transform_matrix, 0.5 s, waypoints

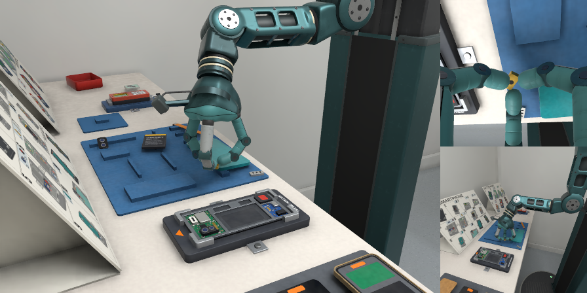R 387 -16 41, 5 5 -100, -79 -61 -7, 13, tips 0 -14 136, 13 7 137, -13 8 136. Base. Camera 807 496 369, -59 -70 -40, -76 65 0
matrix: 0.613 -0.788 0.053 0.387 -0.790 -0.611 0.051 -0.016 -0.008 -0.073 -0.997 0.041; gripper: 0.013; thumb: 0.000 -0.014 0.136; index: 0.013 0.007 0.137; middle: -0.013 0.008 0.136
base: 0.000 0.000 0.000

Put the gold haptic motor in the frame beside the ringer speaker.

matrix: 0.963 -0.252 0.096 0.403 -0.262 -0.959 0.104 0.077 0.066 -0.125 -0.990 0.030; gripper: 0.000; thumb: 0.000 -0.012 0.135; index: 0.008 0.005 0.134; middle: -0.009 0.005 0.133
